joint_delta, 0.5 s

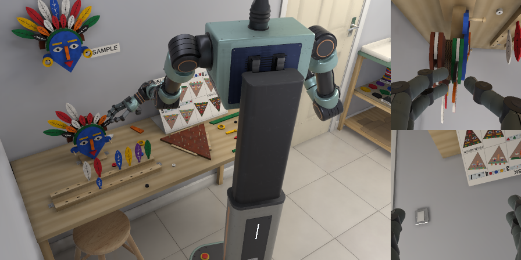R joints -1 23 135 25 -77 -76, 527 -238 1225, 77 19 -60, -15 98 12, 126, tips 0 -75 146, 12 74 147, -12 74 147. L joints 29 8 44 -55 -91 21, 487 515 988, -24 86 -45, -96 -28 -3, 19, tips 0 19 145, 12 -17 147, -12 -17 147. Torso joints 930. Base. Camera -1027 452 1979, 79 -18 -58, -22 -98 1

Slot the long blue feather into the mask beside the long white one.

Ri500500500m500500500 L358534810699383400502t500501500i500498500m500498500 B500500500
